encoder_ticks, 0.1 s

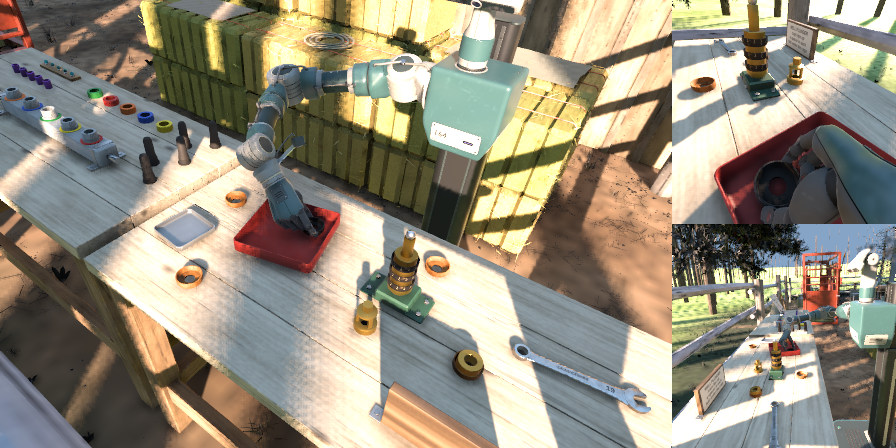R joints 61 68 -70 99 121 -60 -20, 462 -181 24, -39 37 -84, 68 73 0, 33, tips 16 14 125, 16 79 125, 6 45 63, -10 43 56, -22 42 51. Torso joints 579. Base. Camera 1125 300 731, -65 -40 -65, -56 83 5
2740,2825,1255,3177,3430,1369,1816,33,16,14,125,16,79,125,6,45,63,-10,43,56,-22,42,51,579,0,0,2048

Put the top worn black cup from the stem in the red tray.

2737,2824,1254,3177,3428,1373,1814,17,17,39,119,18,53,119,6,45,63,-11,43,56,-21,41,52,579,0,0,2048
